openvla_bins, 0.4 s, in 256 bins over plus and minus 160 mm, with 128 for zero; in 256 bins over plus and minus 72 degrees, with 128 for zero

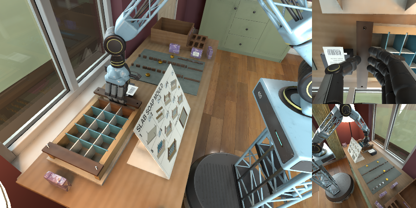R -169 -43 846, -7 69 72, -37 65 -66, 18, tips 0 -21 176, 30 20 178, 0 21 178, -30 21 178. Base. Camera 726, 6 -69 -72

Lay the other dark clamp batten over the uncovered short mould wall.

128 134 133 128 128 128 5 128 128 128 128 128 128 128 128 128 128 128 128 128 128 128
